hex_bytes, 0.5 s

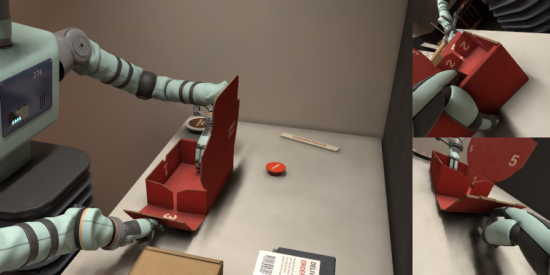R -142 666 829, 2 90 44, 90 -21 39, 0, tips 28 65 79, 24 92 101, 5 34 54. L -5 654 1159, -2 100 -5, 35 6 94, 43, tips 13 -11 104, 18 -67 105, 4 -66 105. Base. Camera 1467, 0 44 90, 100 0 0

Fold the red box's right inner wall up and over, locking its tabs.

9559666868A873A4EEFFF80080080080A7F480A8008008008007FF8058008008007FE7F87FE80C8008008008007FD80F800800800
